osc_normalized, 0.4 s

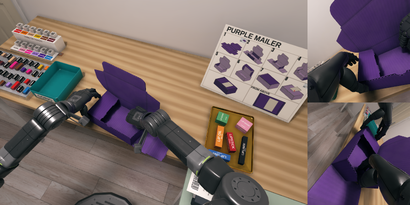R 479 -74 18, 28 -3 -96, 20 98 3, 0, tips 17 44 121, 19 56 125, 4 53 122, -12 53 122, -27 55 109. L 467 127 66, 26 -5 -96, -96 -3 -26, 84, tips 15 1 124, 21 -100 125, 4 -97 125, -12 -96 122, -27 -95 107. Base. Camera 132 -253 754, 54 18 -83, 34 -94 2

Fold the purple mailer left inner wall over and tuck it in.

[-0.001, -0.007, 0.000, 0.000, 0.000, 0.000, 1.00, 0.000, 0.000, 0.000, 0.000, 0.000, 0.000, 0.000, 0.000, 0.000, 0.000, 0.000, 0.000, 0.000, 0.000, 0.000, 0.016, -0.010, 0.072, 0.015, -0.146, -0.145, -0.55, -0.004, 0.006, -0.001, 0.001, 0.016, 0.000, 0.000, 0.000, 0.000, 0.000, 0.000, 0.000, 0.000, 0.000, 0.000, 0.000, 0.000, -0.001]
